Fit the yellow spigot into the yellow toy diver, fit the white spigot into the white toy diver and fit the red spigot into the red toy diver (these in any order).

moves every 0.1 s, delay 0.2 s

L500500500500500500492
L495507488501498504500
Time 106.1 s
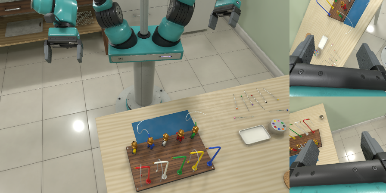C553 R432630387506543410400496491094 L583636447471559424448557564094

L487517471503495510485
L481525459504493513500
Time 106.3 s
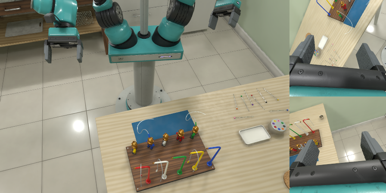C553 R432630387506543410400496491094 L583636447471559424448557564093

L480526457503492513493
L481525457503491511500
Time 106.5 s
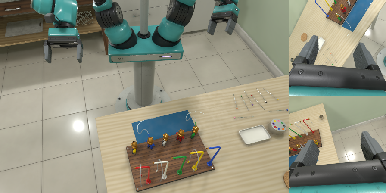C553 R432630387506543410400496492094 L579641438469558424439549562078

L482525457503489511492
L482525458503488510500
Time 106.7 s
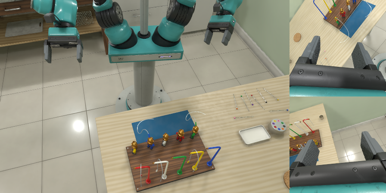C553 R432630387506543410400496492094 L576645431469557424433544560071

L482526457503488510492
L482523459502489509500
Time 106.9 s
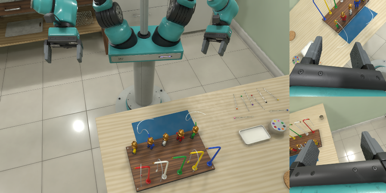C553 R432630387506543410400496492094 L571652419471556423423534554063

L485519466502490506500
L487518468502490505493
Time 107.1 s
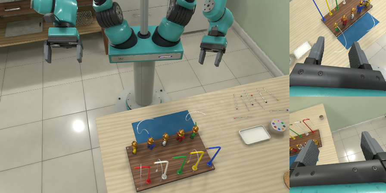C553 R432630387506543410400496492094 L567658409474556422416527547056

L486520465503488506500
L484523460503486506492
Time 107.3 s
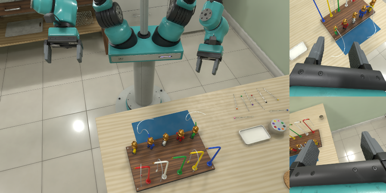C553 R432630387506543410400496492094 L564663402477556421412522541051

L483525457503485506500
L482526457503485506493
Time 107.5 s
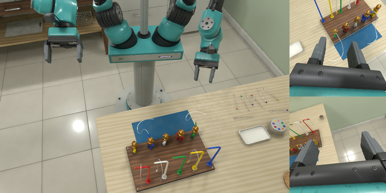C553 R432630387506543410400496492094 L561668394482557420407517533044

L482526457503484506500
L483525457503484506492
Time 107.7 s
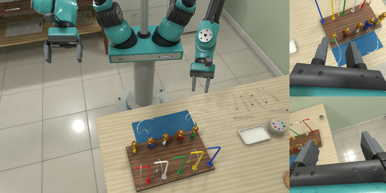C553 R432630387506543410400496492094 L558672387487558419404514525041

L483526457504483506500
L483525457504483506491
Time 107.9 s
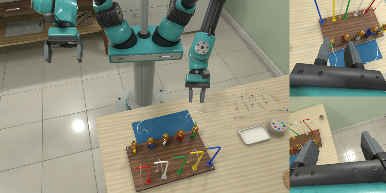C553 R432630387506543410400496492094 L554678377495560420401509513034

L485525459503485506500
L487526461502486505500
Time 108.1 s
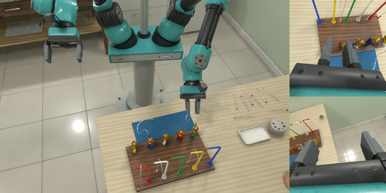C553 R432630387506543410400496492094 L549685365504563422400503497021

L492528464502488504500
L497528469501491503500
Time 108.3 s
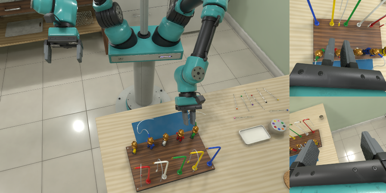C553 R432630387506543410400496492094 L546691357510565425401498486017

L503528473500494502500
L505528476499496501500
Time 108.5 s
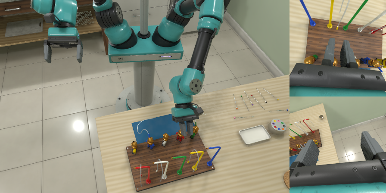C553 R432630387506543410400496492094 L545698349514567427403496477017

L505518485
L502506494
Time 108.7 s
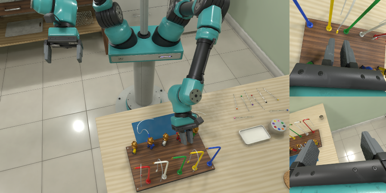C553 R432630387506543410400496492094 L545702345516567428404495474017

L501499499
hold
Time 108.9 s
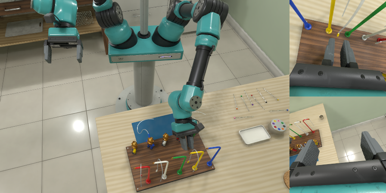C553 R432630387506543410400496492094 L546707341517567428404495472017

L500500500
L501506491
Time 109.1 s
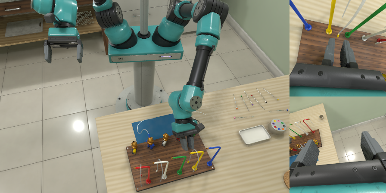C553 R432630387506543410400496492094 L546707341517567427404495472017

L502514481
L503518478
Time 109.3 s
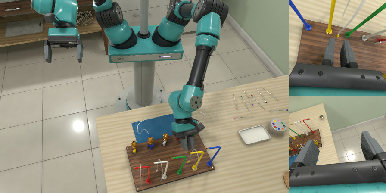C553 R432630387506543410400496492094 L546707340517566427404495473017

L503516479
L503513483
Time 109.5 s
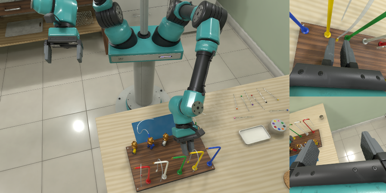C553 R432630387506543410400496492094 L546710337517567427404495473017

L503511488
L502506494
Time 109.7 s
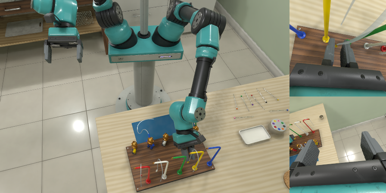C553 R432630387506543410400496492094 L547715331517567428404495472017

hold
hold
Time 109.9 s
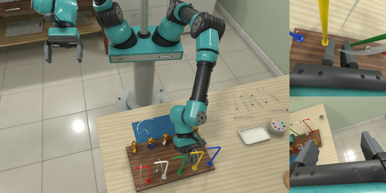C553 R432630387506543410400496492094 L548717329517567427404495472017

L500500500500501500483
hold
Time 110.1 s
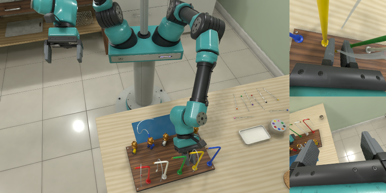C553 R432630387506543410400496492094 L548717329517567427404495472017

hold
hold
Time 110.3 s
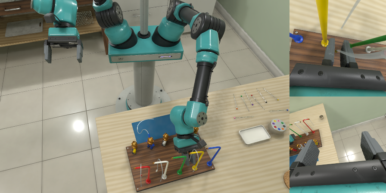C553 R432630387506543410400496492094 L548717329517567427404495473011

hold
hold
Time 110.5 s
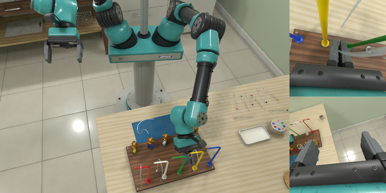C553 R432630387506543410400496492094 L548717329516567427404495473004

hold
hold
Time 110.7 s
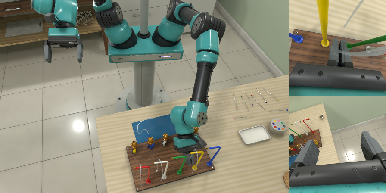C553 R432630387506543410400496492094 L548717329516567427404495473003

hold
hold
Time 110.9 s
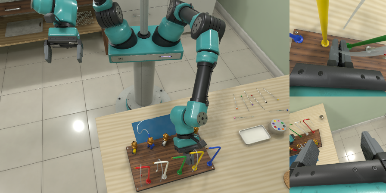C553 R432630387506543410400496492094 L548717329516567427404495473003

hold
L497485508498500499500
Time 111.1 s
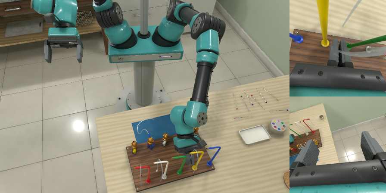C553 R432630387506543410400496492094 L548717329516567427404495473003

L495471516497499498500
L491464519496499497500
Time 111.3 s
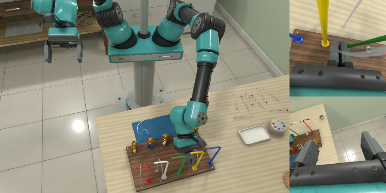C553 R432630387506543410400496492094 L548717329517566427404495473003

L486468519495500497500
L474471517492500496500
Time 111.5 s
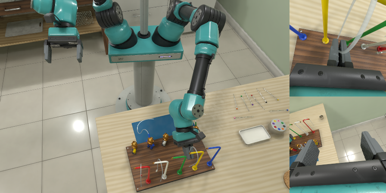C553 R432630387506543410400496492094 L547710332518564425404495473003

L464477514491499494500
L457482510491499493500
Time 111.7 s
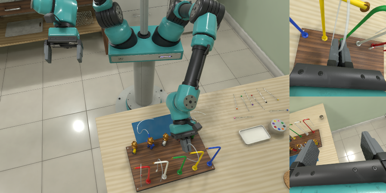C553 R432630387506543410400496492094 L543702337519560422404496473003

L455485508490499494500
L453488508490499494500
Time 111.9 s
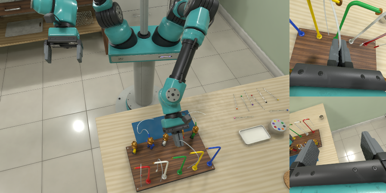C553 R432630387506543410400496492094 L536698340521555419404498473003

L454489508490500494500
L456493508490500494500
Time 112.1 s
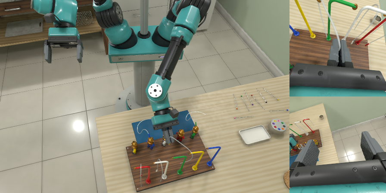C553 R432630387506543410400496492094 L526695341524548415404501473003

L457497508490499494500
L458501508490499494500
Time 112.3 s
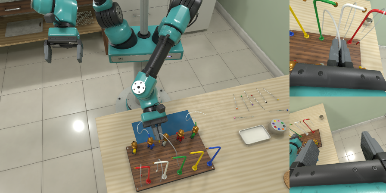C553 R432630387506543410400496492094 L516692343526540412404503473003

L460504507490500494500
L462508507491500494500
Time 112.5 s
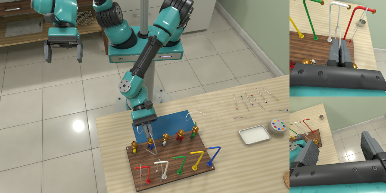C553 R432630387506543410400496492094 L504691345529530409404506471003

L463511507491499495500
L464512507491499495500
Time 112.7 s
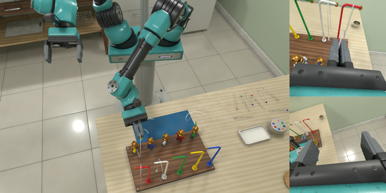C553 R432630387506543410400496492094 L496693347530522407405508471003

L467511506492500495500
L480507504495500497500
